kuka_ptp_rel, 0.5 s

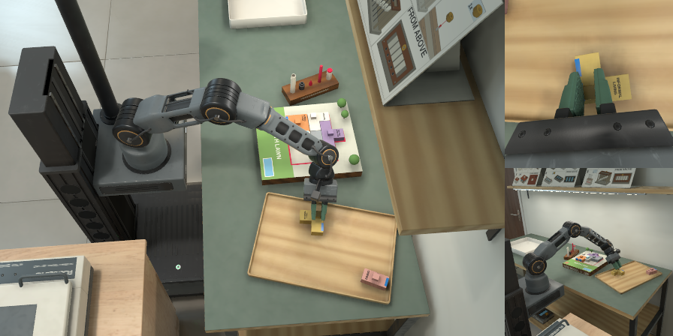R joints 14 53 75 -51 59 -66, 583 -260 55, -10 -66 -75, -99 14 0, 17. Torso joints 454. Base. Camera 378 -943 1485, 1 51 -86, 100 -6 -2

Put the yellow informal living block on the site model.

PTP_REL {A1 0.18, A2 -7.35, A3 6.07, A4 -2.25, A5 -4.87, A6 -6.37}
GRIP(0.0)
